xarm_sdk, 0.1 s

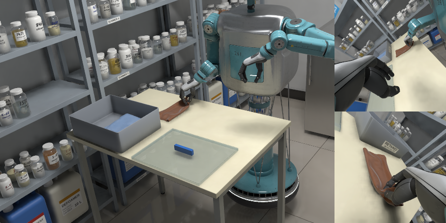R 324 -269 26, 8 -10 -99, 63 -76 13, 0, tips 16 43 122, 25 55 125, 3 53 123. L 401 175 263, 3 -8 -100, -33 94 -9, 30, tips 15 -24 125, 21 -69 126, 4 -69 126. Base. Camera 1858 994 953, -66 -61 -44, -63 76 -12
right.set_servo_cartesian([323.9, -269.3, 25.7, 172.7, 0.3, 39.7])
right.set_gripper_position(0)
right.move_thumb(15.8, 43.4, 121.9)
right.move_index(24.7, 54.6, 124.8)
right.move_middle(3.3, 52.5, 123.1)
left.set_servo_cartesian([401.1, 175.1, 263.2, -174.9, 0.0, -160.5])
left.set_gripper_position(267)
left.move_thumb(15.4, -24.2, 124.6)
left.move_index(20.8, -69.4, 125.7)
left.move_middle(4.2, -69.2, 125.6)
base.move(0.0, 0.0, 0.0)

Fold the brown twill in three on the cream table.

right.set_servo_cartesian([331.6, -271.0, 42.5, 174.1, 0.3, 42.5])
right.move_thumb(18.7, 65.9, 111.0)
right.move_index(20.0, 38.7, 116.9)
right.move_middle(4.3, 47.4, 120.6)
left.set_servo_cartesian([401.3, 174.8, 262.6, -175.0, 0.0, -160.5])
left.move_thumb(14.7, -25.0, 124.5)
left.move_index(20.8, -69.5, 125.7)
left.move_middle(4.2, -68.6, 125.5)
base.move(0.0, 0.2, 0.0)
